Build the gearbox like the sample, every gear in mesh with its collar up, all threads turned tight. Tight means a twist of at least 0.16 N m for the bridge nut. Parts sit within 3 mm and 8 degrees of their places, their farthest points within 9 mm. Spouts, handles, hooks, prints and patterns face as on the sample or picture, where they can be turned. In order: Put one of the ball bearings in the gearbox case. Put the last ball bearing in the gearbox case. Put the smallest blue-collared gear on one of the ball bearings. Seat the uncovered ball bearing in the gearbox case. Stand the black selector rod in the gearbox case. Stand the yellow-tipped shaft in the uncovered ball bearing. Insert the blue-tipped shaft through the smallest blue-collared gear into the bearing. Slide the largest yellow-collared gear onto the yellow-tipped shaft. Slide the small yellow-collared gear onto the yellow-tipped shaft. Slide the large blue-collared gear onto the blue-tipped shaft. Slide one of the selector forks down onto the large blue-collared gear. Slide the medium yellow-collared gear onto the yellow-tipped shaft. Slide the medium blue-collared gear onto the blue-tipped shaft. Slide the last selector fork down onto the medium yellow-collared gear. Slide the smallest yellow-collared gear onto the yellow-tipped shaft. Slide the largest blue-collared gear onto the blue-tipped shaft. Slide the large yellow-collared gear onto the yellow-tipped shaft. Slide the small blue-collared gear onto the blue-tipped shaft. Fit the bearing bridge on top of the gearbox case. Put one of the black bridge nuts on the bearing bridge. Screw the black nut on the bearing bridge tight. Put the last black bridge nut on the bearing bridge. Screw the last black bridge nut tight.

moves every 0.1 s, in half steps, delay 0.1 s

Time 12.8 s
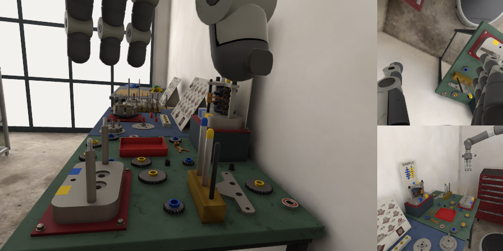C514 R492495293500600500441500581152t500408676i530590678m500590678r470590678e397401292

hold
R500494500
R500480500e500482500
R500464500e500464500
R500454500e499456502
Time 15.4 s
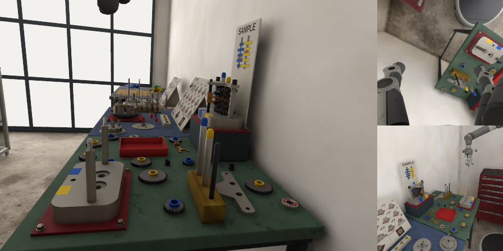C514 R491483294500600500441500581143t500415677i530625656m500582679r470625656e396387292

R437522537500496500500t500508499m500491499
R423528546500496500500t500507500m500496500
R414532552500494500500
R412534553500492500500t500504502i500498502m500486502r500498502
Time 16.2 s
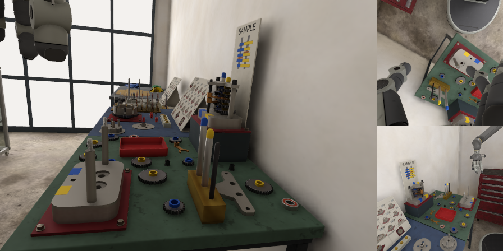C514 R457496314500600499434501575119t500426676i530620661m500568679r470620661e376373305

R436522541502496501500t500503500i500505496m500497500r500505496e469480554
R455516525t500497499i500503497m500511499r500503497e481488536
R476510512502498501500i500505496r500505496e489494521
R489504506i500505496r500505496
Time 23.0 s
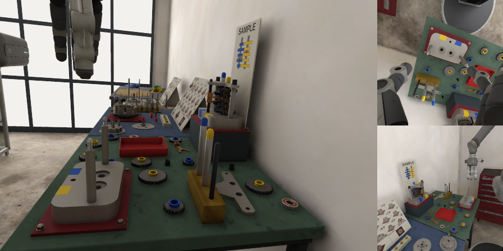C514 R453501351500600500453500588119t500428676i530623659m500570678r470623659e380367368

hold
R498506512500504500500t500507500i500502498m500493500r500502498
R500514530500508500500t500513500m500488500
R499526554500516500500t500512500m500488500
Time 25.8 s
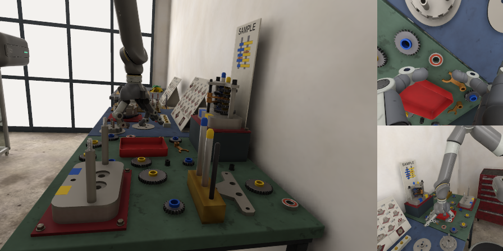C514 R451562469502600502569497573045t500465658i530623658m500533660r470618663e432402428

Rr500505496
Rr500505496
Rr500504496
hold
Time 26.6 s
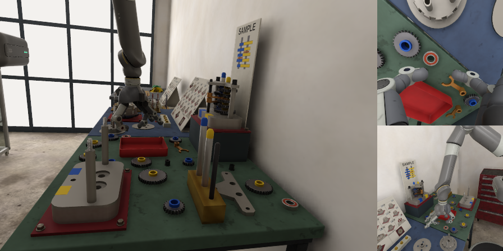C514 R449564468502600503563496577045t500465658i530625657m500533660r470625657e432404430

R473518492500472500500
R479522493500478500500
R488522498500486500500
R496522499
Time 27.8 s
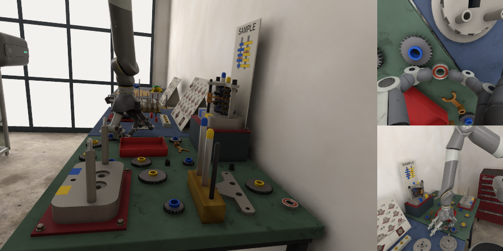C514 R444572467502600503546496589029t500473658i530624658m500525660r470623658e432409436

Rt500502499m500495498
Ri500494505r500494505
Ri500494504m500496499r500494504
hold
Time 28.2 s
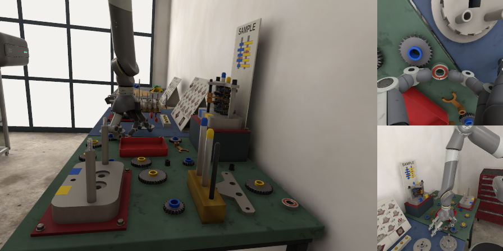C514 R444572467502600503546496589028t500473657i530617663m500524659r470617664e432409436

hold
R501490494500502500500i500499501r500499501
R502474486500504500500
R505458462500510500500t500503499i500499501m500495499r500499501
R508446435500520500500t500504499i500497502r500497502
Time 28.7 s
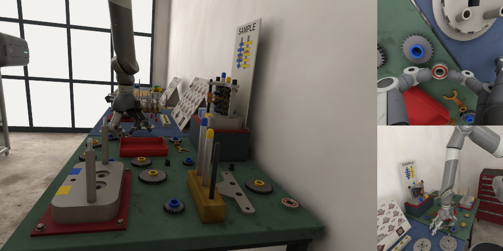C514 R444570466502600503547496588028t500473658i530613666m500524659r470613666e431407434

R510442410500526500500t500505498i500495503m500494498r500495503
R513444397500528500500t500506498i500494504m500493497r500494504
R514446393500530500500i500494504m500491497r500494504e490448408
R512448395500530502500t500506497i500494503m500490496r500494503
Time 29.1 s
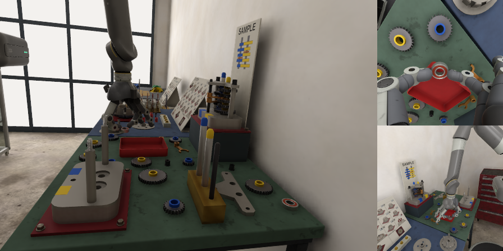C514 R446557448503600503562496578027t500473658i530609669m500524660r470609669e428394420

R512448395498530502500t500507497i500494503m500489495r500495503
R514446395498532502500t500508497i500494503m500488495r500495503
R513446397500530500500i500495503m500487494r500494503
R511448397500528500500i500495503e449462423
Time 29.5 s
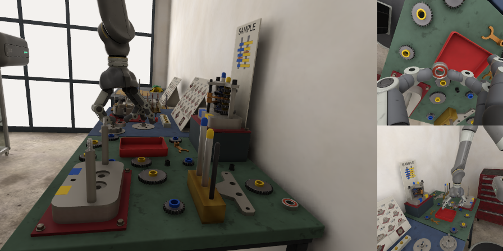C514 R449545424503600502579496561027t500473658i530602673m500524660r470603673e423383398

R511448397498530502500e443464442
R513448397498530502500i500496502r500497501e440468448
R513448397500530502500e440472450
R514446395500530500500
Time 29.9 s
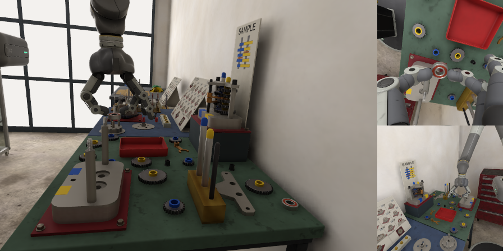C514 R452533401504600502591496541027t500473659i530597675m500524660r470597675e410375383

R514446395498530500500
R514446395498530502500
R513448397500530502500
R515454401500528500500
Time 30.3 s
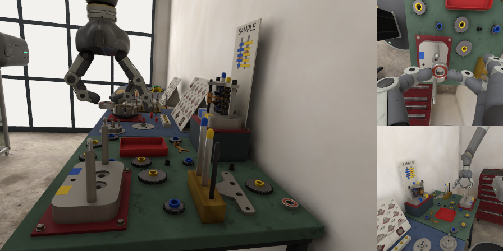C514 R455521377504600501598496519027t500473659i530595676m500523660r470595676e397370376

R511474419498524500500i500499500r500499501
R508500440498518500500
R505540462498510502500
R503574480498506502500
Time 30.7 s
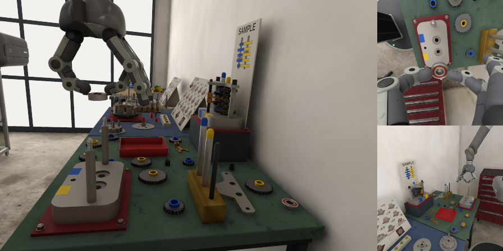C514 R457516359504600501600496501027t500473659i530594676m500523660r470595676e394370372

R503600492
R502612498
R500616502
R500610502
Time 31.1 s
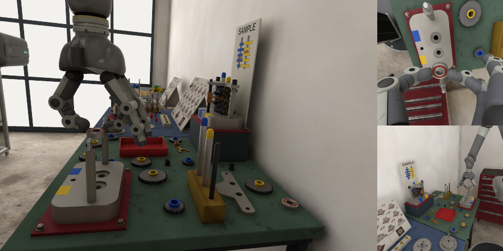C514 R458536356503600500600497498027t500473659i530594676m500523660r470595676e412379364

R499588504
R499564504
R498536502
R498516500500500498500
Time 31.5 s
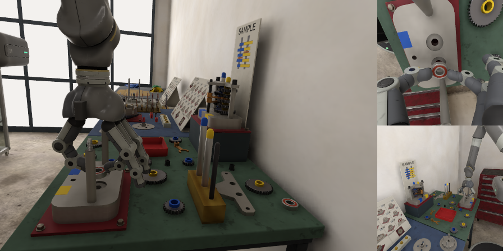C514 R458556356503600500600497498027t500473659i530594676m500523660r470595676e429392361

R500506502
hold
hold
hold
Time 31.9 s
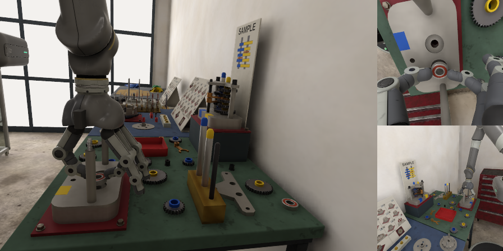C514 R458559356504600500600496498027t500473659i530594676m500523660r470595676e431394361

R500506500498500502500
R500512500496500503500
R500512500496500503500
R500508500
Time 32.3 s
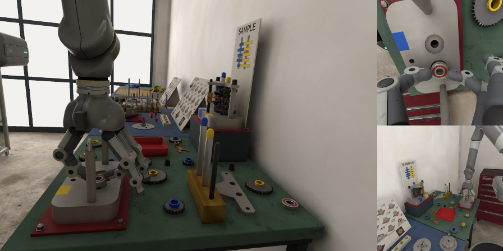C514 R458560356502600498600498498027t500473659i530594676m500523660r470595676e433395363

R498504500
R500504500
R500506500
hold
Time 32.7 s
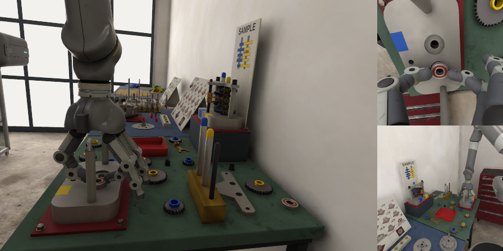C514 R458561356502600497600498498027t500473658i530594676m500524660r470595676e434396364

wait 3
R498500500
Rt500509496m500488495
hold
hold
R496500499
hold
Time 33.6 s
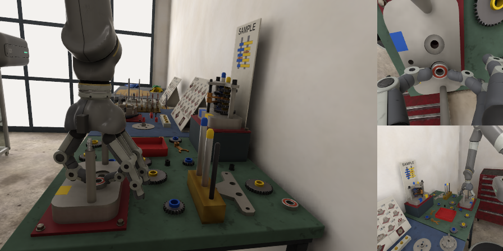C514 R458561356502600497600498498027t500473659i530594676m500524660r470595676e434396364

R498502500
R500504500
R500506500
R500508500
hold
hold
R500504500
R500500500
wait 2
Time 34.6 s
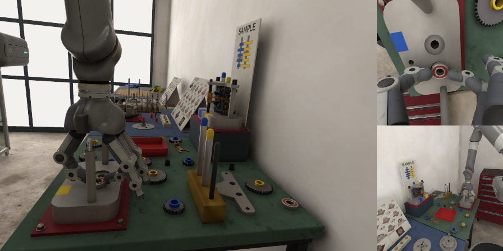C514 R457561356502600497600498498027t500474659i530594676m500524660r470595676e434396364

R498500500
hold
R498500498
R498502498
R498504500
R500506500
hold
R500506500
hold
hold
R500504500
R500500500
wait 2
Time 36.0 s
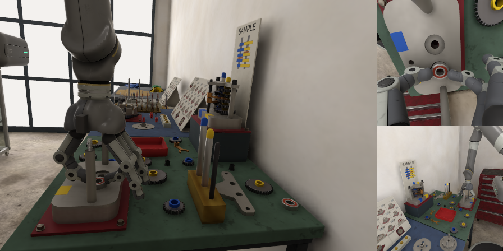C514 R457561356502600497600498498027t500474659i530594676m500524660r470595676e434396364

hold
R498500502
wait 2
R500504500
R500506500
hold
R502506500
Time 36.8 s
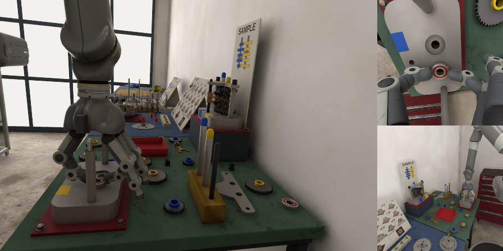C514 R457561356502600497600498498027t500474658i530594676m500524660r470595676e435396364

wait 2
R500508500t500509495m500486495
R500512500t500510494m500484494
R500514500t500511494
R500518500
R500520500t500511495
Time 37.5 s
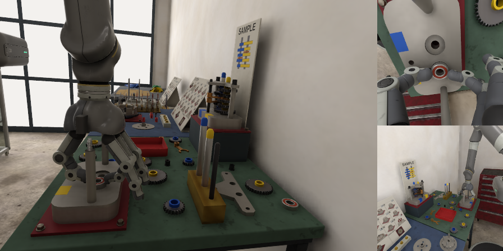C514 R457562356502600497600498498027t500473657i530594676m500524659r470595676e435396364

R500522500t500511496m500483493
R500524498500500502500
R502524498
R500526498
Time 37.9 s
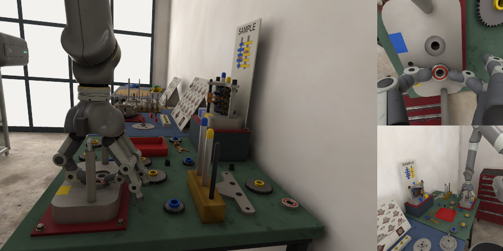C514 R457563357502600497600498498028t500473657i530594676m500525658r470595676e436397365

R500524498
R500522498
R500520498
R500512498
R500504498
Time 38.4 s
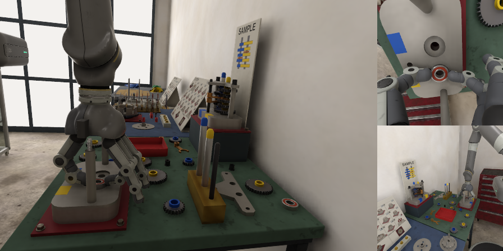C514 R457564357502600497600498498029t500472657i530594676m500525656r470595676e437398365

R498498498
R498496498
R500498498
hold
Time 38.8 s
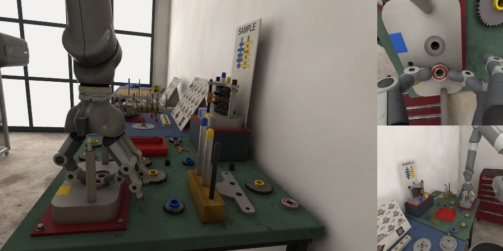C514 R457563357501600497600499498027t500473658i530594676m500524659r470595676e436397365

hold
R500500498t500506498m500491497
R500498498t500500499m500499500
Rt500498500m500501500
R500498498t500497500m500503500
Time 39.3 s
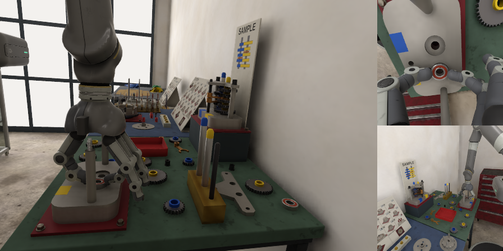C514 R457562356501600497600499498027t500473658i530594676m500524660r470595676e435397365

Rt500495500m500505500
R500496500t500493500i500509496m500507500r500509496
R500484500i500519489r500517491
R500468500t500497500i500520489r500523486
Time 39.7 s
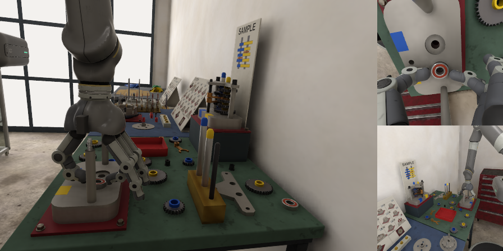C514 R457561356501600497600499498038t500468658i530598675m500529660r470599675e435396364

R500440500i500519488r500519487
R500414502i500513491r500512491
R504398501500502500500i500509493r500508493
R510396499502506500500t500497500m500503501
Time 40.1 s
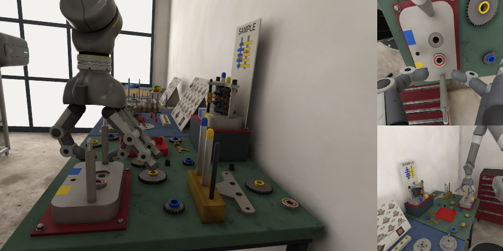C514 R457546356502600497600498498042t500466658i530620661m500532660r470620661e424386366

R533414498504514501500t500494507i500503497m500512514r500504497
R557438497506526499500t500483517m500518518
R587460495508538497500e506506487
R608476494511548495500m500508507e529520482
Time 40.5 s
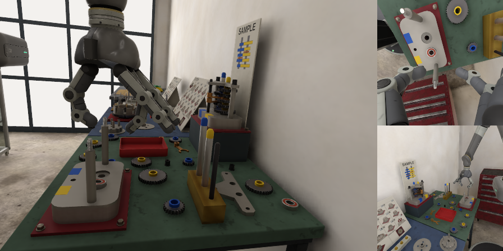C514 R467528356503600500598497483066t500456669i530624658m500546674r470625657e411377368

R616482493511552493500m500502502
R618484495509552489500t500499501
R618482495508552487500
R616482495507554489500t500499500
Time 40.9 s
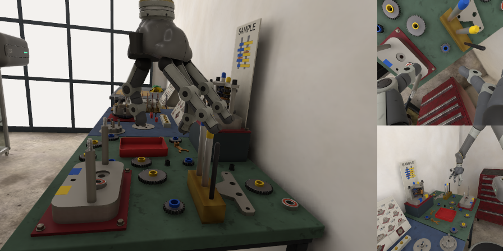C514 R493524355509599505584495445080t500448676i530624657m500551678r470625657e419383366

R616482495506554487500t500499500
R617484497504552486500
R615482497502552486500
R615482497502554484500
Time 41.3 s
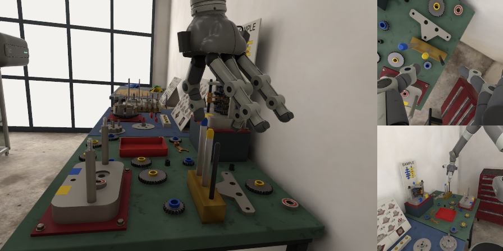C514 R519520354519598503554492416080t500447676i530624657m500551678r470625657e429390369

R617482497500554484500
R617484497498554486500
R615484497496552485500
R609488498496548485500
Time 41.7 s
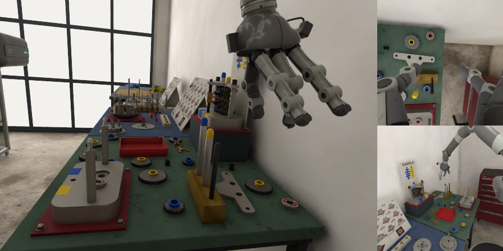C514 R545516353528596494514490401080t500447676i530624657m500551678r470625657e441400378

R587506497496540487500
R565532498495530491500
R539566497497518494500
R519594496497508496500
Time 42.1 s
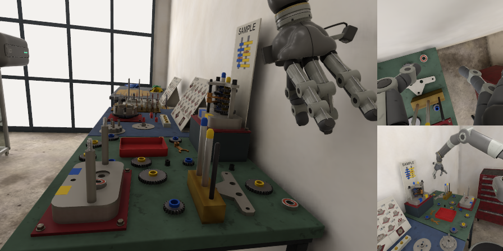C514 R563520353531594484485488402080t500447676i530624657m500551678r470625657e452415387

R504612497
R500618498
R498612498e520560486
R496598498e518556486
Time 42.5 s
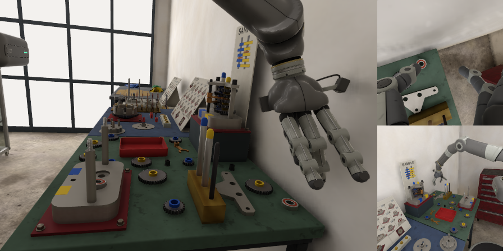C514 R564544352531593482483487402080t500447676i530624657m500551678r470625657e459430388

R496570498
R498542500
R500518500
R498506500
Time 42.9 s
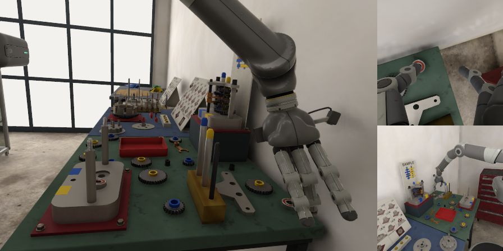C514 R564558352532593482483487402080t500447676i530624657m500551678r470625657e461440386

hold
hold
R500510500
R500520500
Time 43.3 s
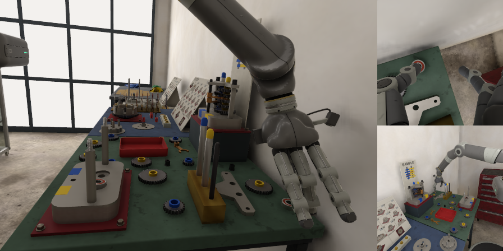C514 R564558352532593482483487402080t500447676i530624657m500551678r470625657e462440386

R500524500
R500524500
R498522500
R500516500
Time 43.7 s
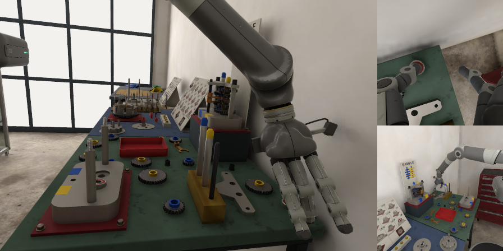C514 R564564352532593482483487402080t500447676i530624657m500551678r470625657e462444386

R500510500
R498508500
R496506499
R494506497
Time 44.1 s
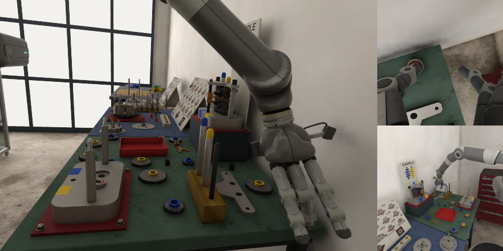C514 R564565352532593482483487402080t500447676i530624657m500551678r470625657e463446385

R490504497
R484504496500500502500
R477504493
R471504490
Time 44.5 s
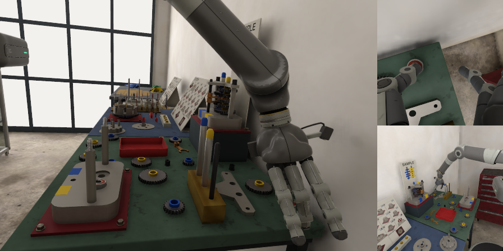C514 R562565352532593483483488402080t500447676i530624657m500551678r470625657e462444385

R469504492
R471502492
R483492494
R494480497
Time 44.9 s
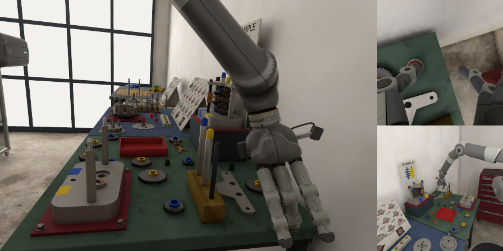C514 R556565350532593483483488402080t500447676i530624657m500551678r470625657e461438384

R500472500
R500474500
R500482500
hold
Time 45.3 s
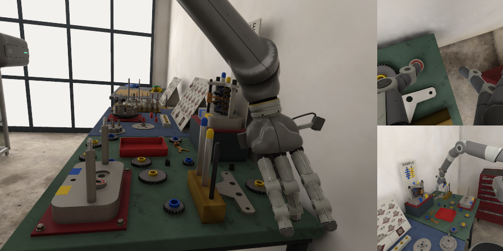C514 R556560350532593482483487402080t500447676i530624657m500551678r470625657e460434385

hold
hold
R501500504502504502500t500504500m500496500
R503500510503510504500t500511491m500488488
R506502519505520509500t500512488m500488487
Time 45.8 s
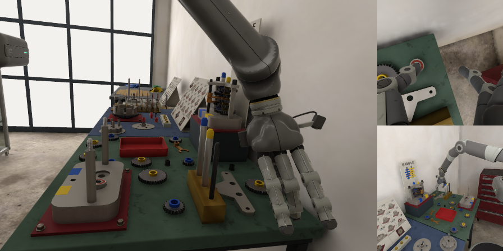C514 R556560350531593482482487402079t500447676i530624657m500550678r470625657e460434385

R509502527509528511500t500512485m500488484
R512502536512536514500t500509492m500499500
R513502538516540516500t500504500i500496503m500494500r500497503
R512506536514536514500t500498501i500501500m500498497r500500499
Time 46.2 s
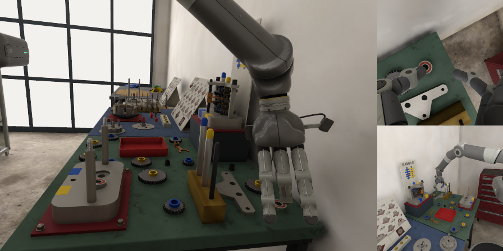C514 R557560356519597483463492408050t500462663i530624657m500536664r470625657e462442389

R509510527513530510500t500498498
R504512519509520505500t500499496m500500495r500501499
R501512508506510503500t500501495
Rt500502499i500499501m500496498r500503497
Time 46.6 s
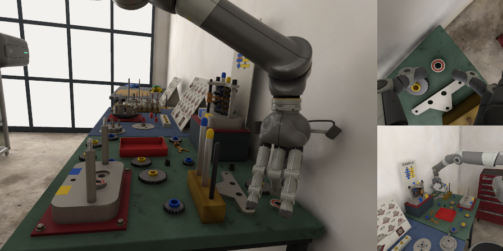C514 R559562362508599489443496418047t500463661i530624657m500533661r470621661e464455388

Rt500505499i500494505m500491496r500499501
Rt500501500i500501500m500501500r500504497
R500500500
R500502500r500504496
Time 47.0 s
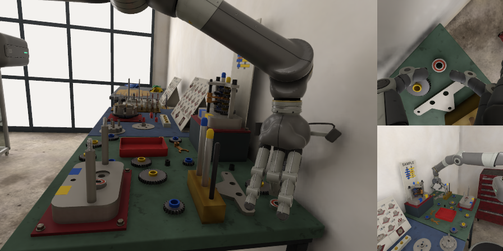C514 R559563363508599490442497419039t500466658i530621660m500528658r470621661e464456387

R500514500
R500526500r500502498
R500534500r500504496
R502532500
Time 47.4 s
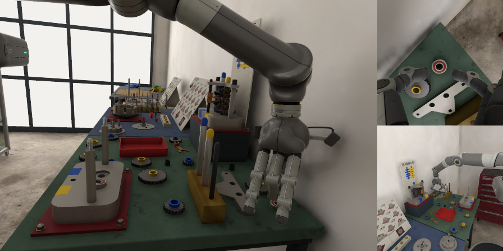C514 R559566363508599490442497419045t500465658i530625657m500533660r470621660e464459387

R500524500
R500514498t500502500m500496500r500503497
R500508500t500510500m500488500
R500504500m500488500
